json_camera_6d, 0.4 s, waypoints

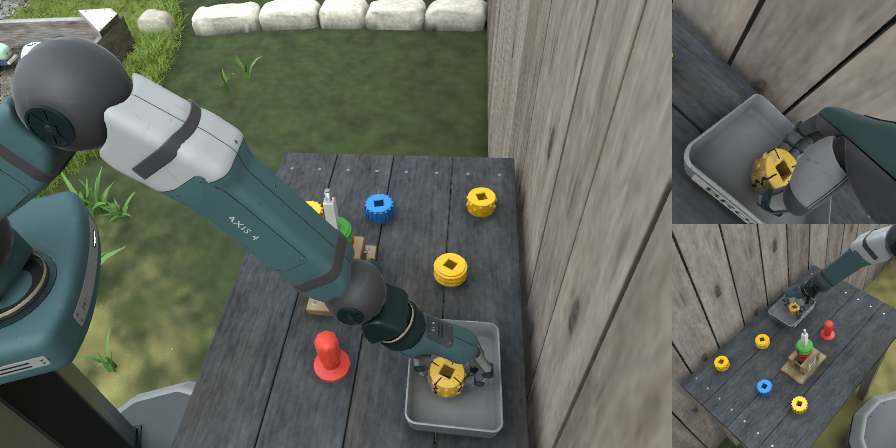R 161 212 775, 12 68 72, 98 2 -19, 48, tips 15 14 124, 21 77 125, 4 78 125. Camera 1533, -12 -68 -72
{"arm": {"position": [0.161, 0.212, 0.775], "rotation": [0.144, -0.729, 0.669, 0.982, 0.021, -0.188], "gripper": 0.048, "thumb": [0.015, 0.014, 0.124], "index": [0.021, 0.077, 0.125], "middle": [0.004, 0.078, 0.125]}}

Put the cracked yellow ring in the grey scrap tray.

{"arm": {"position": [0.161, 0.213, 0.776], "rotation": [0.143, -0.730, 0.669, 0.982, 0.021, -0.188], "gripper": 0.058, "thumb": [0.015, 0.010, 0.124], "index": [0.021, 0.083, 0.125], "middle": [0.004, 0.083, 0.125]}}
